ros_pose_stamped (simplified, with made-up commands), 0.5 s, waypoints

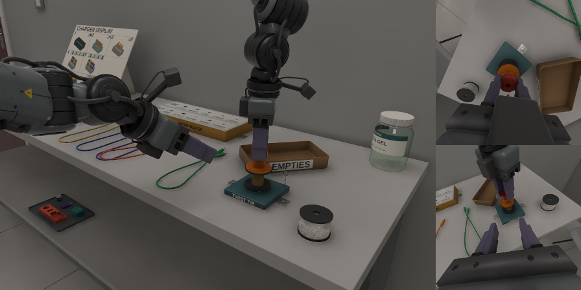R 304 -41 1088, 64 52 -56, 63 -78 0, 46. L 420 53 1051, 0 0 -100, 12 99 0, 33. Base. Camera 382 -642 1337, -7 93 -37, 100 8 2
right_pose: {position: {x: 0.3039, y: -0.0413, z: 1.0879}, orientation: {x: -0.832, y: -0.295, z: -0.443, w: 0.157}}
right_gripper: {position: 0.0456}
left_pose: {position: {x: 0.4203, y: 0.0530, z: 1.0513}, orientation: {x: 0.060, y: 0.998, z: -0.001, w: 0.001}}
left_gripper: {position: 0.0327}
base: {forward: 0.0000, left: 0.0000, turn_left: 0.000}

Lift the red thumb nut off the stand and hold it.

right_pose: {position: {x: 0.3037, y: -0.0411, z: 1.0877}, orientation: {x: -0.831, y: -0.296, z: -0.443, w: 0.158}}
left_pose: {position: {x: 0.4199, y: 0.0530, z: 1.0526}, orientation: {x: -0.466, y: 0.885, z: 0.000, w: -0.002}}
left_gripper: {position: 0.0003}
base: {forward: 0.0000, left: -0.0001, turn_left: 0.000}
